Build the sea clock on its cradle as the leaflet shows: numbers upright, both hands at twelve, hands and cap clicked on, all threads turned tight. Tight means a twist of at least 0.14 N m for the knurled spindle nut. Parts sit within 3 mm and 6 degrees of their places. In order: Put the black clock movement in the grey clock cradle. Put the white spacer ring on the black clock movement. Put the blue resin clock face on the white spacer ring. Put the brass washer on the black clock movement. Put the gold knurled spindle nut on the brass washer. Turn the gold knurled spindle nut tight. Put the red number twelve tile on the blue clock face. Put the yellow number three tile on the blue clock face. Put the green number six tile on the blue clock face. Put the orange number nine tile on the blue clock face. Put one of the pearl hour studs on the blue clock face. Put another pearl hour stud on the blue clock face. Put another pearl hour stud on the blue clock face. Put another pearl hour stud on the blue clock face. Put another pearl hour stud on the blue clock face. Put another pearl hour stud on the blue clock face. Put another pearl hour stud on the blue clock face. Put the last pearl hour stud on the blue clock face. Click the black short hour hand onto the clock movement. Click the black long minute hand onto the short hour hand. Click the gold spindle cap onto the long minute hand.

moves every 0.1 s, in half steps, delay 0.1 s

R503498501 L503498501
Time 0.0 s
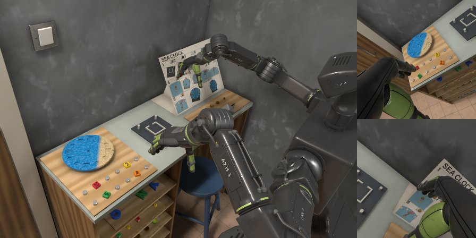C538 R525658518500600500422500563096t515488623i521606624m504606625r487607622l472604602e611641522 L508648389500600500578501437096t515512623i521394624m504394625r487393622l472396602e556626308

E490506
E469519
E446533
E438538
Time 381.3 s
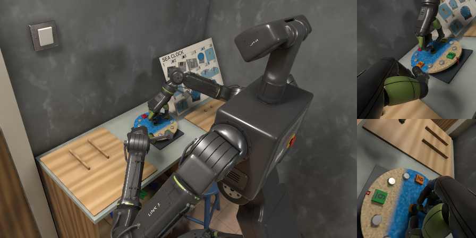C538 R495704502506599509418511443014t517526606i517567608m506544574r490540566l479539559e581672511 L484695449517594531530525408000t537437587i517440627m505454588r489456589l472453587e481680339

Lt495505498m500501494r500500493l504500492
L503498500t498503499i500503499r500500497l502500497
R501498498 L511500515502496507500
L524500530507490514500
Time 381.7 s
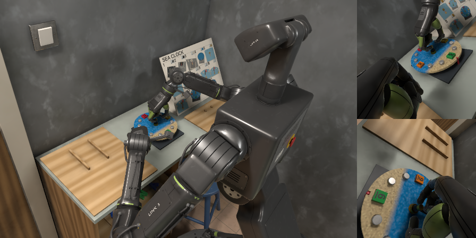C538 R495704502507599509419511443014t517526606i517567608m506544574r490540566l479539559e581672511 L484695449517594531530525408000t522455581i517451625m506457576r490460567l477461561e481680339

R503496500i499503501 L536500545512486517500i500501500
L541500554512484520500
L541500557513484521500i500499500
L538502557513484521500
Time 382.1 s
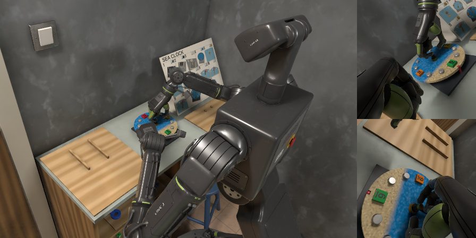C538 R495704502506599509419511443014t517526606i517568608m506544574r490540566l479539559e582672511 L489696457505593537534533412000t521456580i517453624m506457575r490460566l478461560e491691349

L537504556512482520500i500499500
L532506555512484520500
L527510553510486519500i500498501e553520546
R498498499 L521512551509490515500i500498501e521508543
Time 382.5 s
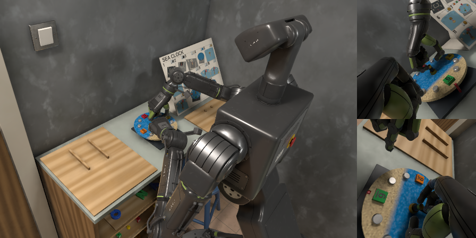C538 R495704502506599509419511443015t517526606i517568608m506544574r490540566l479539559e581672511 L497696470487589544538546420000t521456580i518455624m506457575r490460566l478461560e507699362

Ri500501500 L515512548506494508500e507502542
L509514546
L502516538500500500500
Ri499501500 L496518530
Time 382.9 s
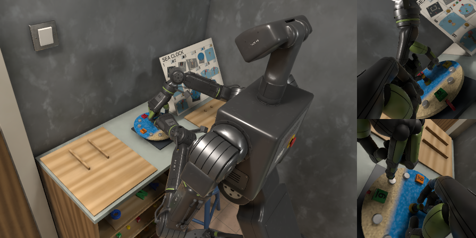C538 R495704502506599509419511443015t517526606i517568608m506544574r490540566l479539559e581672511 L501700483476585548538553425000t521456580i518453624m506457575r490460566l478461560e511701371

L491516521
Ri499500500 L490512512
L495506506
hold
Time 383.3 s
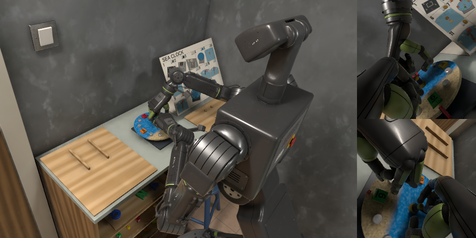C538 R495704502506599509419510443015t517526606i517568608m506544574r490540566l479539559e581672511 L499704488476585547538553424000t521456580i518453624m506457575r490460566l478461560e511700375

hold
hold
L496504502
L495510506
L495512506
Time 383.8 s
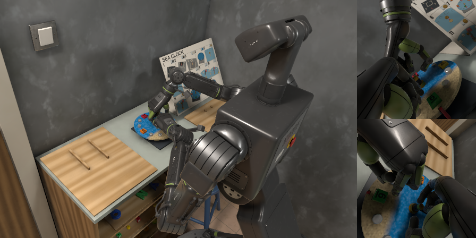C538 R495704502506599509419510443015t517526606i517568608m506544574r490540566l479539559e581672511 L499705489476585547538553424000t521456580i518453624m506457575r490460566l478461560e511700375

Ri500499500 L497512503
L497508500
L500506497
L500506497
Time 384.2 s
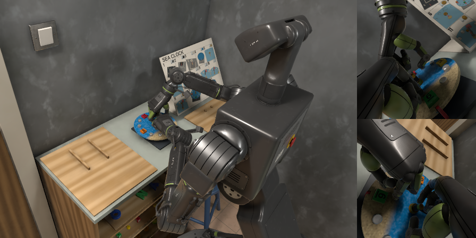C538 R495704502506599509419510443014t517526606i517568608m506544574r490540566l479539559e581672511 L498707490476585547538553424000t521456580i518453624m506457575r490460566l478461560e511700375

R501498498 L501506498
hold
Li499499500
hold
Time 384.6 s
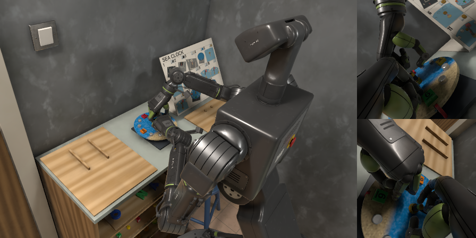C538 R495704502506599509419510443014t517526606i517568608m506544574r490540566l479539559e581672511 L498708490476585547538553424000t521456580i518452625m506457575r490460566l478461560e512701375

hold
L500504497i499498501
R500498497 L500506497
R498498496
R499498494
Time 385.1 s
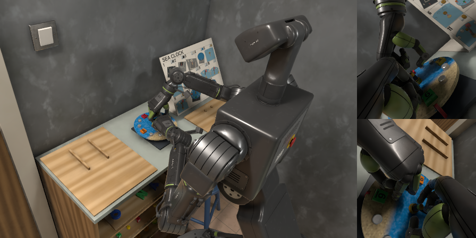C538 R495704502506599509419511443014t517526606i517568608m506544574r490540566l479539559e581672511 L498708490476585548538553425000t521456580i517452625m506457575r490460566l478461560e512701375

R498498493 Li499500500
R496498492 Li500501500
R498496490
Li500499500
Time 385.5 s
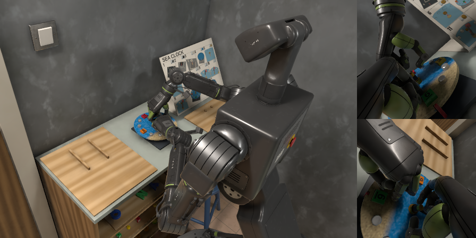C538 R494704502507599509418511443013t517526606i517566608m506544574r490540566l479539559e581673511 L498708491476585548538553425000t521456580i517452625m506457575r490460566l478461560e512701375

R499496492 Li500499500
Li500501500
Ri499502499 Li499497501
Ri499503499 Li499498501
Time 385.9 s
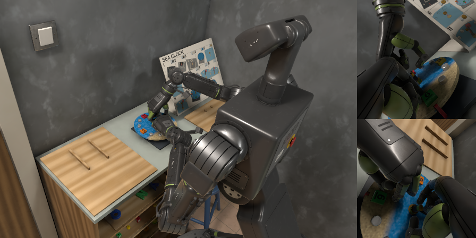C538 R494704502507599509418511443013t517526606i517566608m506544574r490540566l479539559e581673511 L498708491476585548538553425000t521456580i517452624m506457575r490460566l478461560e512701375

R499496492500496500500i499503500 Li499500500
R498494493500488500500i499503500
R496494492499480502500 Li500501500
R496496492500476503500i499503500
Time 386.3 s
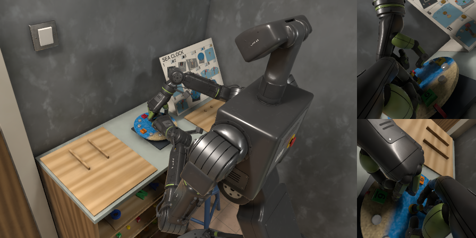C538 R494704502507599509420511441014t517526606i517566607m506544574r490540566l479539559e580672511 L498708491476585548538553425000t521456580i517451625m506457575r490460566l478461560e512701375

R496494492502476501500
R498496499500480500500
R500498500500488500500i500499500
R501498498500504500500 Li500502499
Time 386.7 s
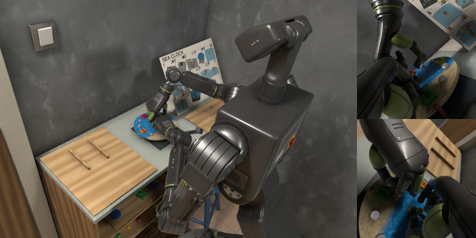C538 R494704501504599510431510428015t517526606i517569607m506544574r490540566l479539559e578671512 L498708490476585548538553425000t521456580i517451625m506457575r490460566l478461560e512701375

R501498496500518500500
R503498497500528500500 Li500503499
R501498496500532500500 Li500502499
R502498494500530500500 Li500501500
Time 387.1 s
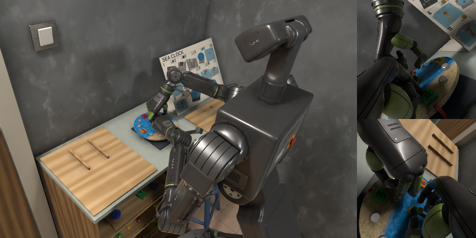C538 R494704501505599510424510436015t517526606i517568607m506544574r490540566l479539559e579672511 L498708490476585548538553425000t521456580i517451625m506457575r490460566l478461560e512701375

R503498497500528500500 Li500502499
R503498497500520500500 Li500501500
R501498496500510500500 Li500503499
R500498497502498501500 Li500502499
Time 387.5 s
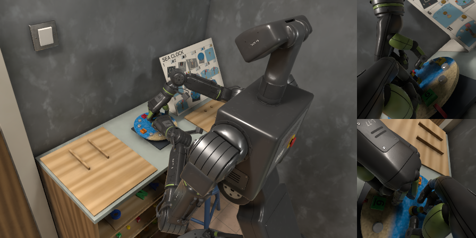C538 R494704501507599508413510452015t517526606i517568607m506544574r490540566l479539559e582674511 L498708490476585548538553425000t521456580i517451625m506457575r490460566l478461560e512701375

R500498500502488501500 Li500503499
R499498502500482500500
R500498500500482500500 Li500502499
R500498497500488500500 Li500503499
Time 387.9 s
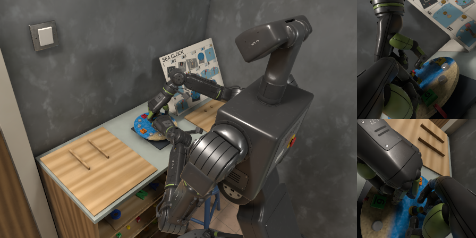C538 R494704501506599509416510447015t517526606i517568607m506544574r490540566l479539559e581673511 L498708491476585548538553425000t521456580i517452625m506457575r490460566l478461560e512701375

hold
Li500501499
hold
hold
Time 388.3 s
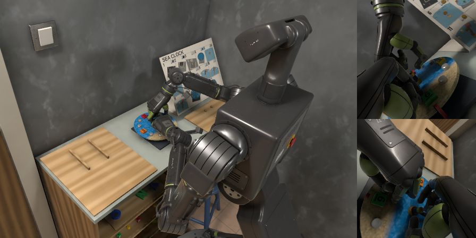C538 R494704501506599509419510442015t517526606i517568607m506544574r490540566l479539559e581673511 L498708491476585548538553425000t521456580i517453624m506457575r490460566l478461560e512701375

hold
Li500501499
R500498497501500498500
hold
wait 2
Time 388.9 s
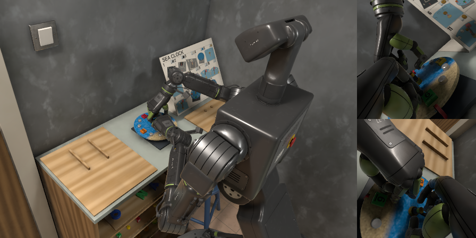C538 R494704501506599509419511443015t517526606i517568607m506544574r490540566l479539559e580672511 L498708491476585548538553425000t521456580i517454624m506457575r490460566l478461560e512701375

R500490497
R498482496 L501504496
R498468496 L501498496
R503456497 L502488494
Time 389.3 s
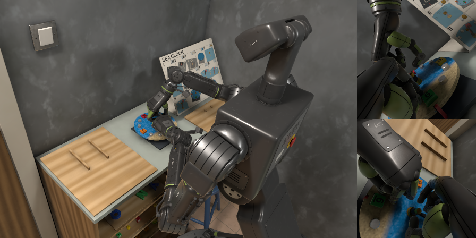C538 R494702501506599509419511443015t517526606i517568607m506544574r490540566l479539559e580672511 L498708491476585548538553425000t521456580i517454624m506457575r490460566l478461560e512701375

R512446502 L507474485
R524442512 L510460472
R546452522 L510450454e488498477
R566468533500502500500 L503450440498502499500e478496464
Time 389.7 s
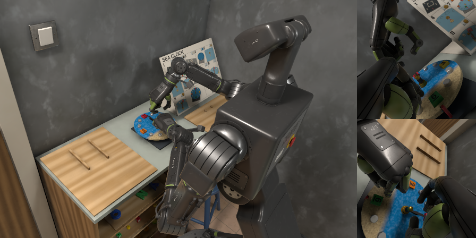C538 R497690503506599510419510443015t517526606i517568607m506544574r490540566l479539559e580668514 L499702486476585547538553424000t521457581i518456623m506457575r490460566l478461560e511701374

R572478538497514503500 L483466426493508489500e449486448
R568482537493524505500 L463482418488516480500
R562486535493530505500 L453490415485520475500
R560486534495530503500 L453494415483520473500
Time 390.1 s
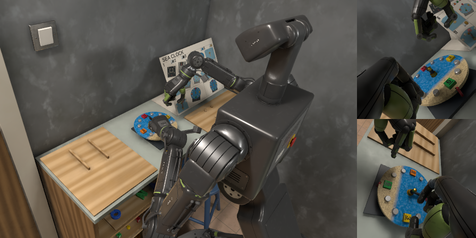C538 R512686511504600506412506453015t517526606i517568607m506544574r490540566l479539559e595666518 L495696471488589543537545418000t521457581i518456623m506457575r490460566l478461560e501698363

R561486532493530505500 L455494419485520475500
R559486533493528505500 L458494425486520476500
R551488526495522503500 L467494437488516480500
R538490520497516503500 L474494453491510485500
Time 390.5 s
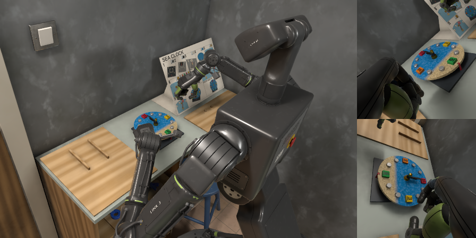C538 R525683518501600501404501473015t517526606i517568607m506544574r490540566l479539559e613664518 L486696453510594533532529410000t521457581i518456623m506457575r490460566l478461560e484685345

R520494511499510502500 L485496475
R506498502 L495498493498502496500
hold
L501498498500500500500
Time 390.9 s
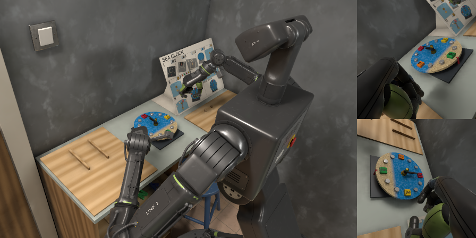C538 R528682520500600500402500479015t517526606i517568607m506544574r490540566l479539559e620662518 L484695449517594530530525408000t521457581i518456623m506457575r490460566l478461560e479678339

hold
hold
hold
hold
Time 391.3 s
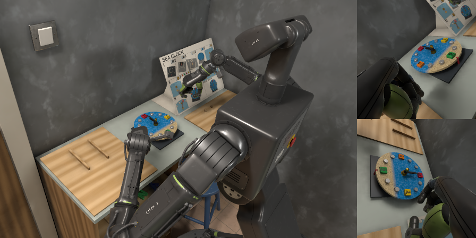C538 R528683520500600500402500479015t517526606i517568607m506544574r490540566l479539559e620662518 L484695449517594530530524408000t521457581i518456623m506457575r490460566l478461560e479678339

hold
hold
hold
hold
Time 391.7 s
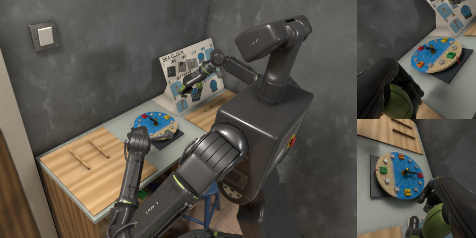C538 R528683520500600500402500479015t517526606i517568607m506544574r490540566l479539559e620662518 L484695449517594530530524408000t521457581i518456623m506457575r490460566l478461560e479678339

hold
hold
hold
hold
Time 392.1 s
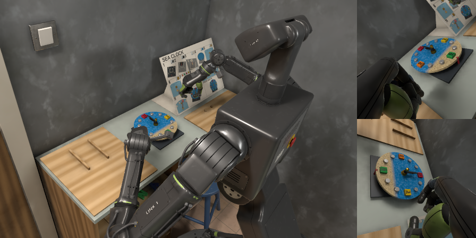C538 R528683520500600500402500479015t517526606i517568607m506544574r490540566l479539559e620662518 L484695449517594530530524408000t521457581i518456623m506457575r490460566l478461560e479678339

done
